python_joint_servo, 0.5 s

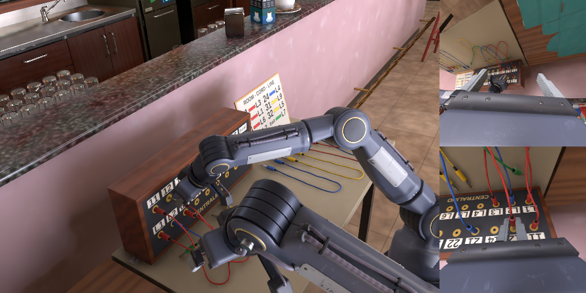R joints -40 53 8 53 -48 66 55, 603 128 175, 57 0 -82, 0 100 0, 12. L joints -21 -28 -17 91 -10 84 -32, 312 332 326, 53 -28 -80, 47 88 0, 110. Torso joints 324. Base. Camera 3 719 832, 53 -68 -51, -81 -57 -8
right.servo_j([-0.699, 0.928, 0.131, 0.926, -0.832, 1.160, 0.952])
right.gripper.move(0.012)
left.servo_j([-0.361, -0.491, -0.292, 1.593, -0.180, 1.457, -0.554])
left.gripper.move(0.110)
torso.move(0.324)
base.move(0.000, 0.000, 0.000)

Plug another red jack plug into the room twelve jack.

right.servo_j([-0.686, 0.965, 0.133, 0.857, -0.826, 1.173, 0.914])
right.gripper.move(0.000)
left.servo_j([-0.362, -0.490, -0.293, 1.593, -0.179, 1.457, -0.554])
